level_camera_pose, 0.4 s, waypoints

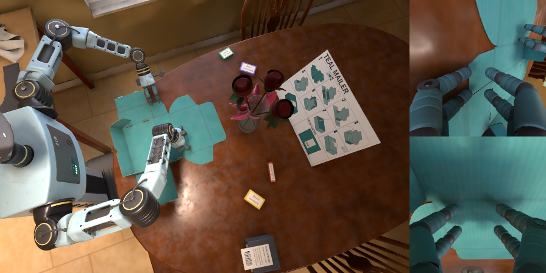R -86 1057 270, 27 96 10, -35 0 94, 50, tips 19 -33 131, 19 33 131, -19 33 131, -19 -33 131. L -235 1056 475, 26 66 -71, 23 -75 -62, 18, tips 19 18 131, 19 -16 130, -19 -16 131, -19 18 131. Base. Camera 1825, 1 96 27, 100 -1 0
R478764317527596510465500594050t500500500i500500500m500500500r500500500 L441764369526566429523425438018t500500500i500500500m500500500r500500500 B500500500

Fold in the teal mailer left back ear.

R478767317527596510465500594050t501500501i500501502 L442763367527562427522422442022t500500501i500495502m500495501
